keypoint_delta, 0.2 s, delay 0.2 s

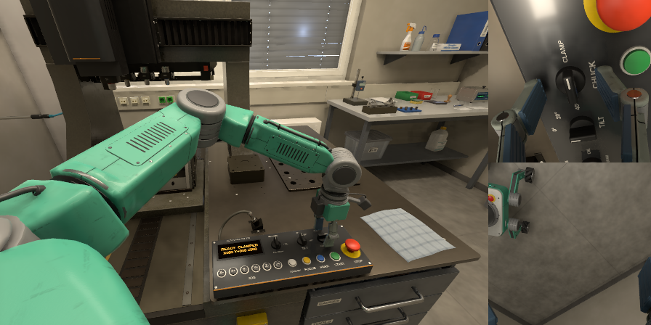R 560 147 -203, 0 100 0, 71 0 -71, 116. L 221 455 414, 0 100 0, 15 0 -99, 47. Base. Head 45 28. Camera 468, 0 48 88, 100 0 0

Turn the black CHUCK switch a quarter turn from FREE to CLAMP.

R500500500 L498434500500501500501501500 B500500500 E500500
